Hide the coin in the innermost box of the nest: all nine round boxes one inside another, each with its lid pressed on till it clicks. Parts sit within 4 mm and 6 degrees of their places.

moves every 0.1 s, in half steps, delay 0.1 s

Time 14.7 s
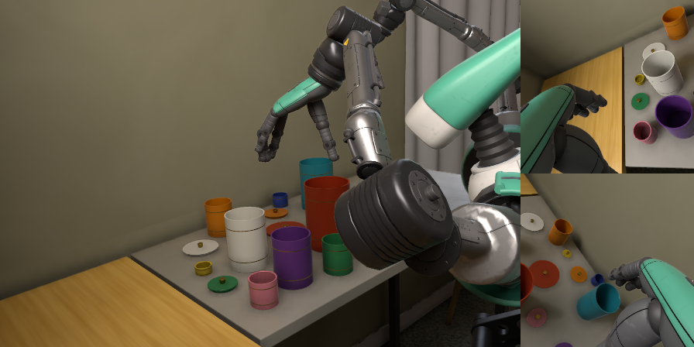C515 R556529550500600499410500544096t515488623i521606624m504606625r487607622l472604602e649523559 L514546452499600500590501457096t515512623i521394624m504394625r487393622l472396602e532547371

hold
R502494499 L502494499
R506482498e508480494 L504482498e491496508
R507466497501500502500e515460489 L506466498501500502500e488486512
R507452497e519444488 L507454497e493472509
R506448498501500502500e514440487 L507448497501500502500e496466511
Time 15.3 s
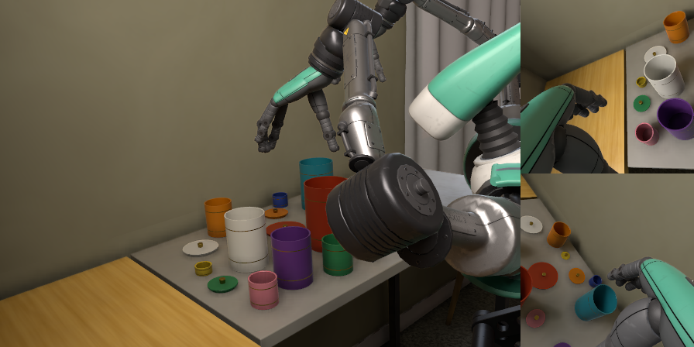C515 R557522550499600500410499544096t515488623i521606624m504606625r487607622l472604602e652516557 L514539452498600501590502457096t515512623i521394624m504394625r487393622l472396602e531544373

R502444499e511438485 L502444499e498462512
R500452500e508442488 L498454501e501462508
R498458501e509446492 L498460501e504464505
R500460500e509446492 L500460500e505462502
R500460500e509446492 L503458501e505462502
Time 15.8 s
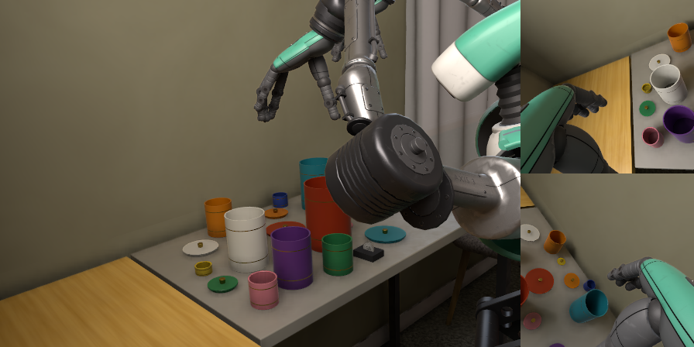C515 R558509550499600500410499544096t515488623i521606624m504606625r487607622l472604602e654500553 L515526451498600501590502457096t515512623i521394624m504394625r487393622l472396602e531533375

R500460500e508446492 L501460502e505462502
R498458501e507446491 L498458501e506462504
R498460501e505448491 L498460501e506464504
R498462501e506452493 L498464501e506466504
R498464501e504452494 L498464501e504468505
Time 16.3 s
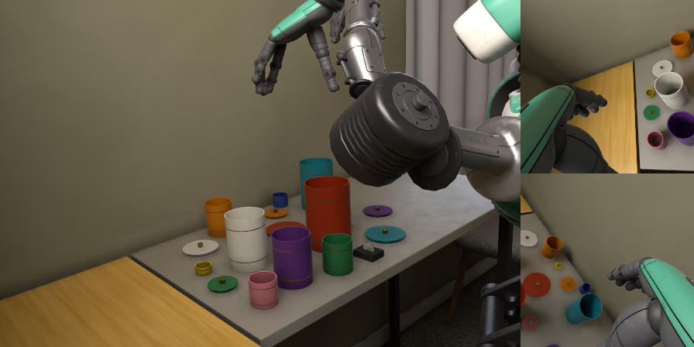C515 R557498550499600500410499544096t515488623i521606624m504606625r487607622l472604602e656486551 L515515452498600501590502457096t515512623i521394624m504394625r487393622l472396602e533523376

R498464501e502452495 L498464501e503470507
R496462502500500500500e502452495 L498462501e502470510
R496468502499500498500e500454496 L498468501499500498500e502474510
R496480502e502460499 L496480502e501482506
R496494502e501478502 Le498498510
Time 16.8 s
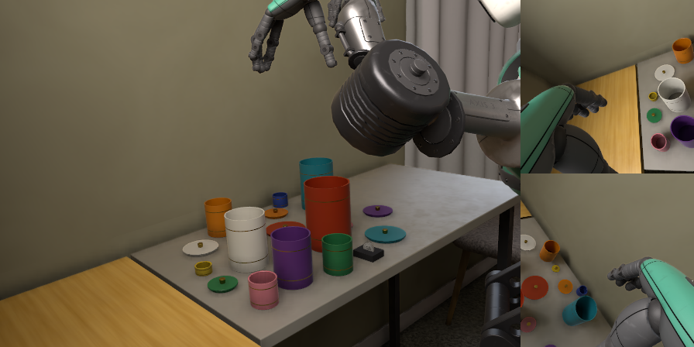C515 R557490550500600499410500544096t515488623i521606624m504606625r487607622l472604602e657474550 L514507452499600501590501457096t515512623i521394624m504394625r487393622l472396602e533516378

R496500502 L499500503
hold
hold
hold
hold
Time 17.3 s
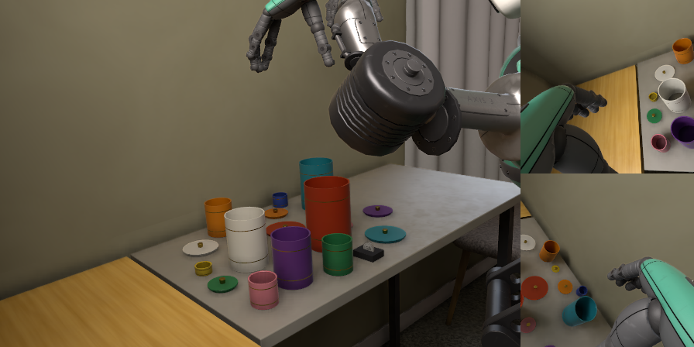C515 R556490551500600499410500544096t515488623i521606624m504606625r487607622l472604602e656473550 L513507452499600501590501457096t515512623i521394624m504394625r487393622l472396602e533517379

B504500500
B513499499
B521498497
B525497497
B522497498
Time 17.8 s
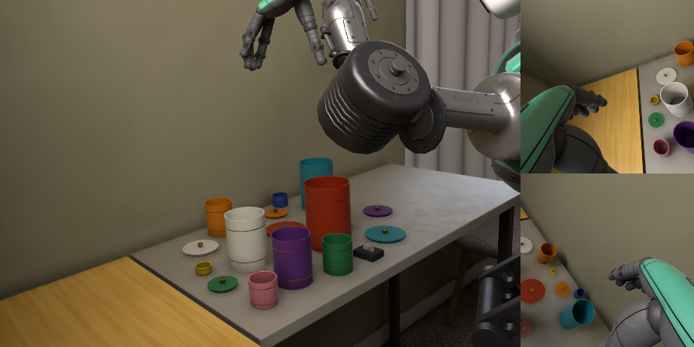C515 R550490555500600500410500545096t515488623i521606624m504606625r487607622l472604602e651473554 L507507457499600501590501456096t515512623i521394624m504394625r487393622l472396602e526517384

L500498500 B514498499
hold
hold
hold
hold
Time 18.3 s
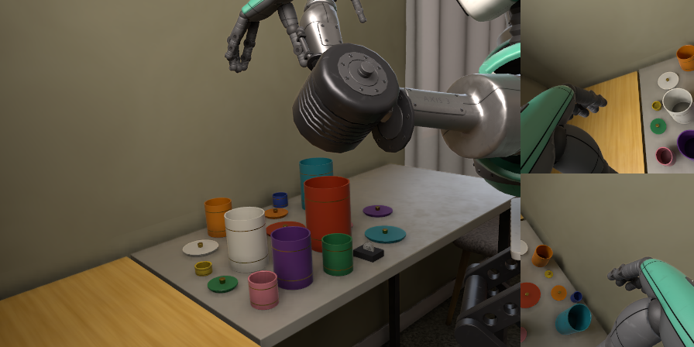C515 R548489556500600500410500545096t515488623i521606624m504606625r487607622l472604602e648473556 L505506458499600501590502456096t515512623i521394624m504394625r487393622l472396602e523517386

hold
hold
hold
hold
hold
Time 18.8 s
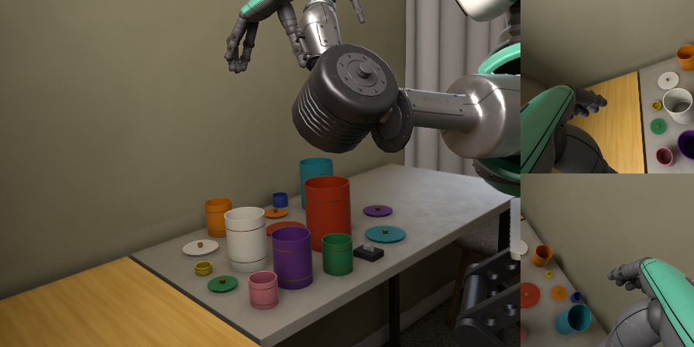C515 R547490557500600499411500545096t515488623i521606624m504606625r487607622l472604602e648473556 L504507459499600501590501456096t515512623i521394624m504394625r487393622l472396602e523517386

hold
R499500503
R505498507
R513496514501502502500
R524492525500504504500
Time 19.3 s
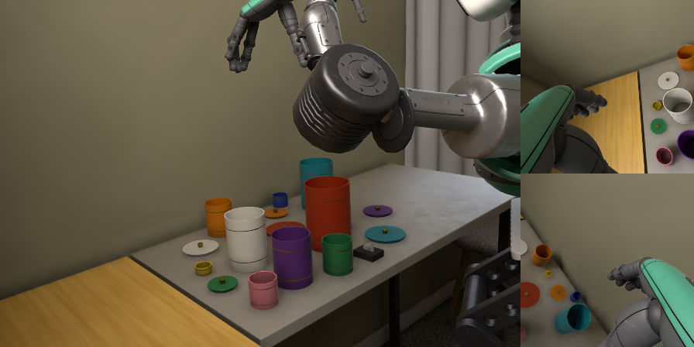C515 R549489558499600500411500545096t515488623i521606624m504606625r487607622l472604602e649474556 L504507459499600501590501456096t515512623i521394624m504394625r487393622l472396602e523517386

R534492533501506506500e535510505
R542492543501506506500e543514503
R549492549501506506500e549522507
R556496554499506507500e550530511
R560502555498506510500e556536513
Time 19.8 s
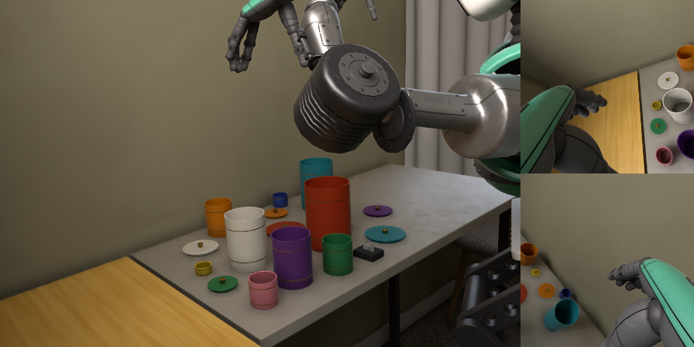C515 R560488570493600499414494550096t515488623i521606624m504606625r487607622l472604602e661479559 L504507459499600501590501456096t515512623i521394624m504394625r487393622l472396602e523517386

R563508556496506511500e557546517
R562516554495504509500e554552518
R559526551492502508500e548560521
R552536545491502508500e542568521
R543544538491500508500e534574524
